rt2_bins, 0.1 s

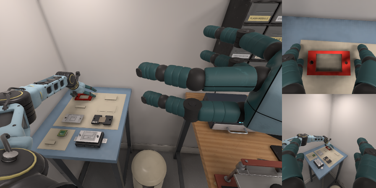R 296 86 499, 25 96 -10, 96 -25 10, 112, tips 19 -66 131, 19 66 131, -19 66 131, -19 -66 131. L 507 714 27, 46 27 -84, 51 -86 0, 112, tips 19 67 131, 19 -66 131, -19 -66 131, -19 67 131. Base. Camera 125 48 582, 65 41 -64, 53 -85 0

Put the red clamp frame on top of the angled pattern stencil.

0 128 128 128 128 128 128 0 128 128 128 128 128 128 128 128 128 128 128 128 128 128 128 128 128 128 1 128 128 128 128 128 128 128 128 128 128 128 128 128 128 128
